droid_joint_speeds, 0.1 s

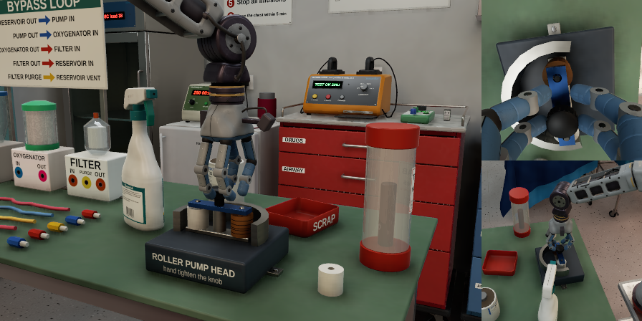R joints 32 8 113 0 59 154, 654 -239 137, 0 0 -100, -99 11 0, 18, tips 18 -17 145, 18 17 145, -18 23 146, -18 -23 147. Torso joints 416. Base. Camera -42 -624 352, 87 45 -20, 46 -89 0

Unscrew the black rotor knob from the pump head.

[-0.05, 0.05, -0.05, -0.01, 0.01, -1.44, 1.00, 0.000, 0.019, -0.007, 0.000, -0.021, -0.010, 0.000, -0.027, -0.014, 0.000, 0.028, -0.013, 0.000, 0.000, 0.000, 0.00]
